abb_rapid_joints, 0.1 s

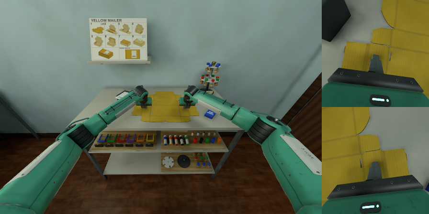R joints 78 27 -78 70 57 -71 45, 824 -186 818, 51 0 -86, 0 -100 0, 0. L joints 71 18 -62 67 44 -77 41, 828 117 818, 52 -2 -85, -2 -100 1, 0. Torso joints 491. Base. Head 0 35. Camera 140 0 1300, 82 0 -57, 0 -100 0
T_ROB_R: MoveAbsJ [78.4,27.3,-77.5,70.3,56.9,-70.6,44.6], vmax, fine, tool0;
T_ROB_R: g_MoveTo 0.0;
T_ROB_L: MoveAbsJ [70.6,17.6,-62.2,67.1,44.0,-77.4,41.3], vmax, fine, tool0;
T_ROB_L: g_MoveTo 0.0;
Set_torso [491.0];
Set_base [0.0,0.0,0.0];
Set_head [-0.1,34.9];

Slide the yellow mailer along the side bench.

T_ROB_R: MoveAbsJ [78.0,26.8,-77.7,69.2,57.3,-70.7,44.4], vmax, fine, tool0;
T_ROB_R: g_MoveTo 0.3;
T_ROB_L: MoveAbsJ [70.3,17.1,-62.5,65.9,44.4,-77.3,40.8], vmax, fine, tool0;
Set_torso [489.5];
Set_head [-0.2,35.0];
